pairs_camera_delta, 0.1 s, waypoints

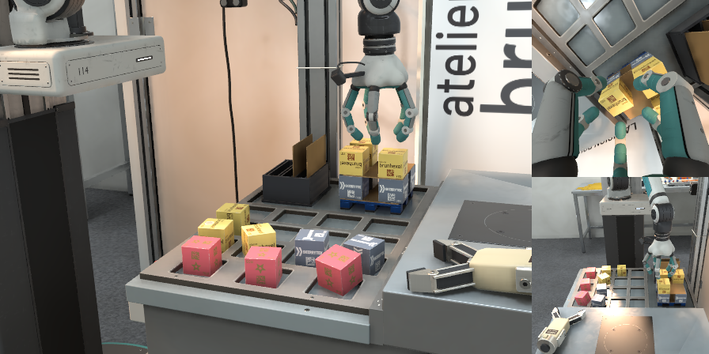R 220 -85 1273, 7 96 27, 38 -28 88, 68, tips 0 -43 146, 40 -13 146, 25 34 146, -25 34 146, -40 -13 147. Base. Camera 446, -4 -96 -28

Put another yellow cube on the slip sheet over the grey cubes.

position x=-113 y=+25 z=-26 rotation rx=+0.2 ry=+0.5 rz=+0.7 grip=-1 thumb thumb_x=+0 thumb_y=+0 thumb_z=+0 index index_x=+0 index_y=+0 index_z=+0 middle middle_x=+0 middle_y=-1 middle_z=+0 ring ring_x=+0 ring_y=+0 ring_z=+1 little little_x=+0 little_y=+0 little_z=+0 | base forward=+0 left=+0 turn_left=+0.0
